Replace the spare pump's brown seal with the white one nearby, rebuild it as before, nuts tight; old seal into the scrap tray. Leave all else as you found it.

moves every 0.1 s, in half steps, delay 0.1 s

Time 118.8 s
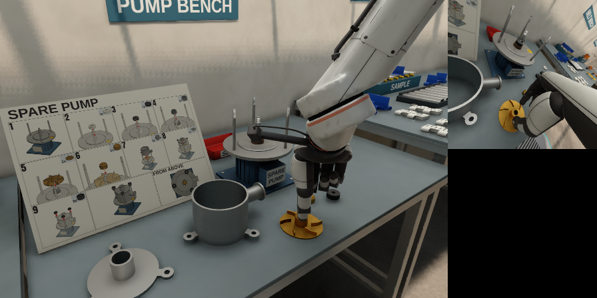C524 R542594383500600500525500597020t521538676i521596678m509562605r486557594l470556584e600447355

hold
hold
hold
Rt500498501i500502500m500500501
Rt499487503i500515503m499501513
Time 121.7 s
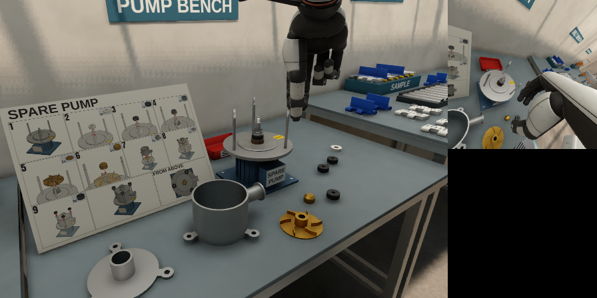C524 R536543398500600499525500597048t522530676i533600678m509600678r486557593l470556584e628435359

R474492578t500510499i500496500m500496499r500501498l500500498
R474494578t500502500i501500500m501500500r500500501l501500500
R475494575t500505499i500498499m500497499r501500500l501500499
R473496576t500497500i500503500m500502500r500500501l500500501
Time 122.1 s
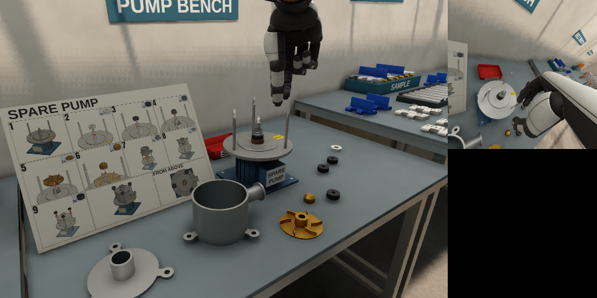C524 R530541415500600499526501597041t522535676i534598678m509598677r486557593l470556584e621437363

R474496578m500502500
R475502575m500502501
R478514567
R482524549
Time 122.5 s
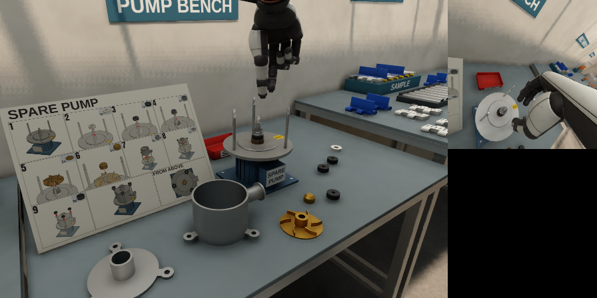C524 R524541431500600499526501597045t522533676i534600678m509600678r486557593l469556584e614440369

R493526526
R499518507
hold
hold
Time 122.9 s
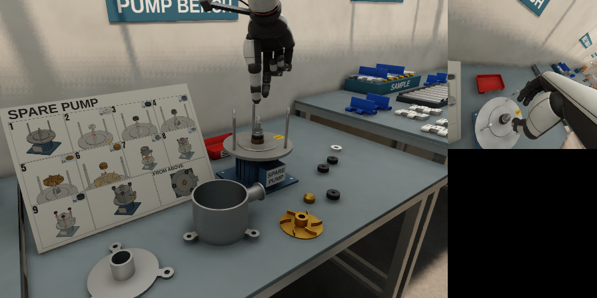C524 R522546437500600500526500597045t522533676i534600678m509600678r486557593l469556585e609443372

hold
R504508500
R504520500
R503538501
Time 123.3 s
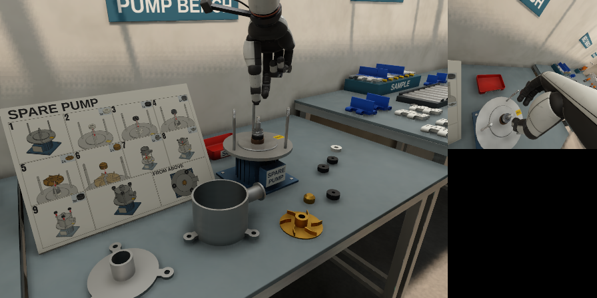C524 R522547437500600500526500597045t522533676i534600678m509600678r486557593l469556585e609443372

R502550499
R502558499
R504560498
R504558500
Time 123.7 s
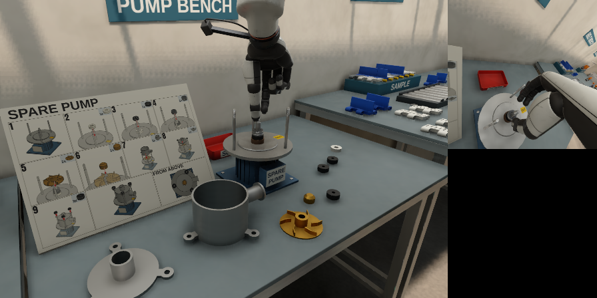C524 R522559436500600500526500597045t522533676i534600678m509600678r486557593l469556585e605445373

R504550500
R503536501
R502522499
R502508499
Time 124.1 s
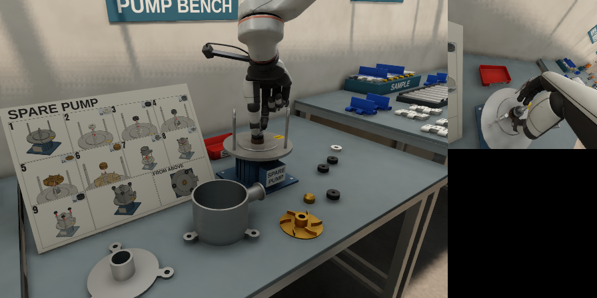C524 R522569437500600500526500597045t522533676i534600678m509600678r486557593l469556585e601448375

hold
hold
Rt500502501i500498501m500497500
Rt500507501i500493501m500491500
Rt500511500i500488500m500488500
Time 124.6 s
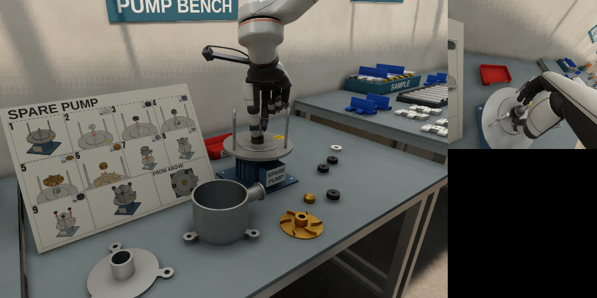C524 R522570436500600500526500597043t522534677i534599678m509598678r486557593l469556585e600449375

R504498500t500512500i500486500m500487500
Rt500512500m500493500
Rt500502500i500493499m500499499
Rt500503498i500497498m500497498
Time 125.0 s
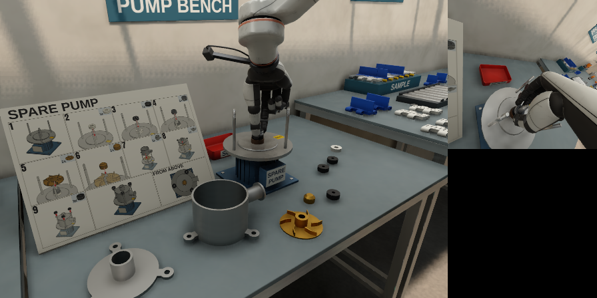C524 R522570436500600500526500597021t522544678i534586679m509587679r486557593l469556585e600448375

Rt500510496i499494498m500493497r500500497l501500497
Rt501513496i498494498m499492498r500500496l501501496
Rr500500496
Rt501513497i499494498r500500496l501501496
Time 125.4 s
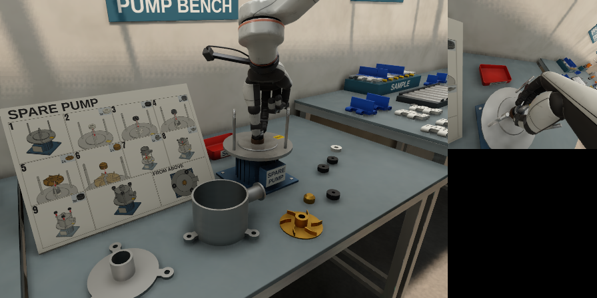C524 R522570437500600500526500597020t522544676i534585678m509586678r486557590l470556581e600449375

Rm500493497r500500496
Rr500501496l501501497
Rr500501496l500501497
hold
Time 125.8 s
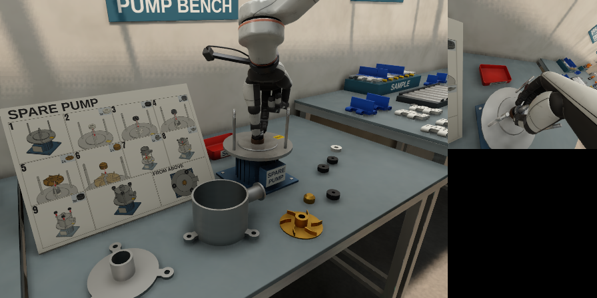C524 R522570436500600500526500597019t522544677i534585678m509586678r486558586l470557578e600448375

R502496499r500501496l500501497
R502488499
R502476499r499501497l500501497
R503464501t500515496i498493498m500492497r499502498
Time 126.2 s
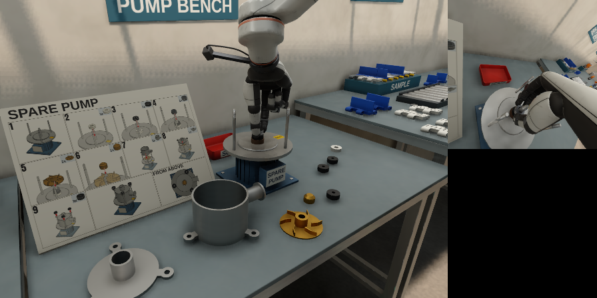C524 R522569436500600500526500597019t522545677i534585678m509586678r486558582l470559574e600448375

R503458501t501517495i498492497m500491496
R503456501t501518494i498491497m500490496r500502499
R503456501
R502438499r500501499
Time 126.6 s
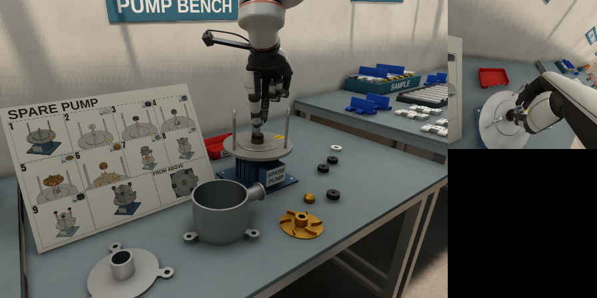C524 R522561436500600500526500597019t522545676i534585678m509586678r486560580l469559573e603446374

R504424500
R514420497
R532436493499498498500
R566462485499496498500
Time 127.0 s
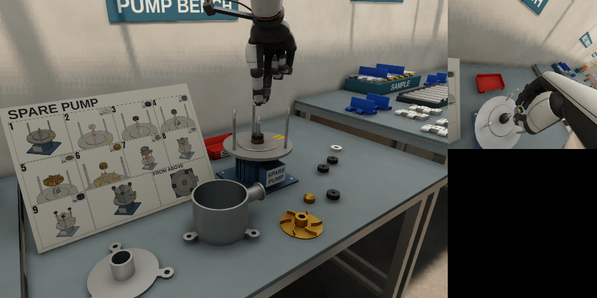C524 R524546436499600500525500597019t522545676i534585678m509586678r486561580l469559572e610443371

R597484478500496500500
R611496476500496500500
R611504476499496498500
R605524477499496498500
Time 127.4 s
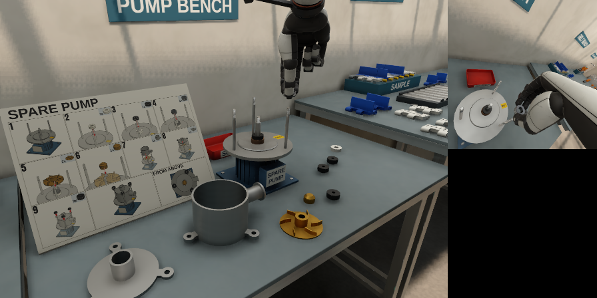C524 R544543432499600500522500598019t522545676i534585678m509586678r486561580l469559572e627436366

R595544479499494498500
R572568484499494498500
R548588489499494498500
R526604494499496498500
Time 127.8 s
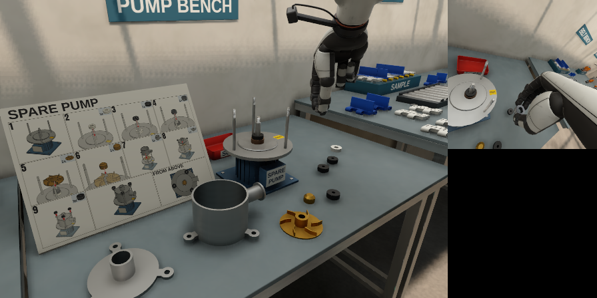C524 R562555428499600500518500598019t522545676i534585678m509586678r486561580l469559572e641433361

R512606496500496500500
R504608500500496500500
R502606499500496500500
R500604500502494499500
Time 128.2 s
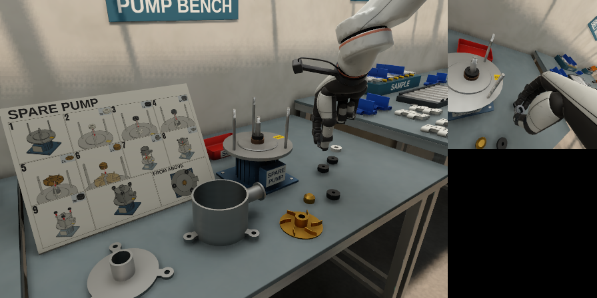C524 R564578427500600499514501599019t522545676i534585678m509586678r486561580l469559572e629435366

R500602500
R500582500501498502500
R500562500501498502500
R500540500
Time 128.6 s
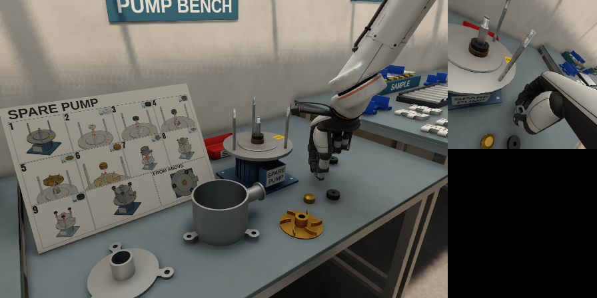C524 R564599427501600499512501599019t522545676i534585678m509586678r486561580l469559572e611442374

R500526500t500513497i499493498m499492497
R500512500501500502500t500504499i500498499m500497499
Rt500499500i500501500m500501500
Rt500499500i500502500m500502500
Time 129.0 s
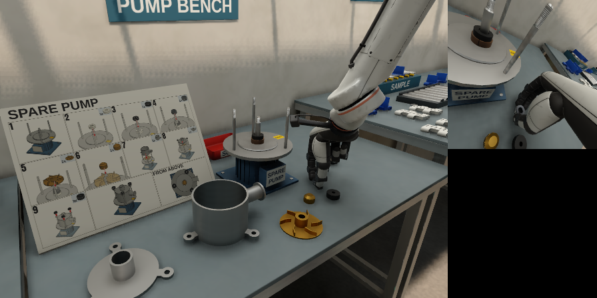C524 R564604427500600500511500599020t522544676i534585678m509586678r486561580l469559572e605446377

Rt500499500i500502500m500502500
Rt500498500i500503500m500503500
Rt500494500i500508500m500507500r500499502l500499502
Rt500490500i499510500m500511499r500496504
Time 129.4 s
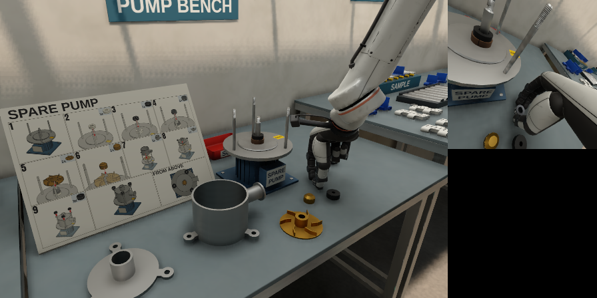C524 R564604427500600500511500599025t522542676i534588678m509589678r486561580l469559572e605446376

Rt500490500i500507500m500507500r500497509l501497507
Rt499492500i500503500r500500506l501498504
Rt499499500m500499500r500500505l501497505
Rt500504500r500500507l501499507
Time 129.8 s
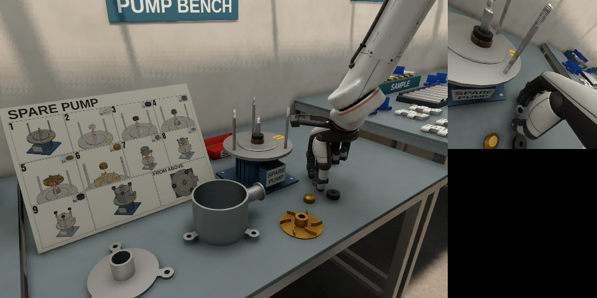C524 R564604427500600500511500599044t521531676i534596678m509597678r486558587l469556578e605446376

Rt500509499i500497499m500497498r500499505l501500505
Rt501514498i499494499m500494498r500500499l501501500
Rt501518496i499491498m499491497l501501496
R500496500t501513497i499494499m499494499r500500496
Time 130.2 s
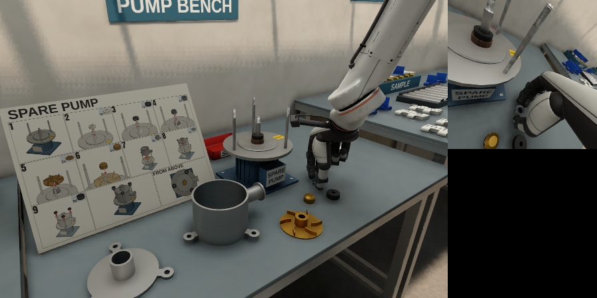C524 R564604427500600500511500599029t522542675i533592677m509593676r486557591l470556582e605446376

R500488500t499491502i501506501m500505502r500500503l500500503
R502474499t499487503i501508501m501507502r500500503l500499503
R503452501t499486503i501508501m501508502
R503432501500502500500t500494501m500504501r500500502l500500502
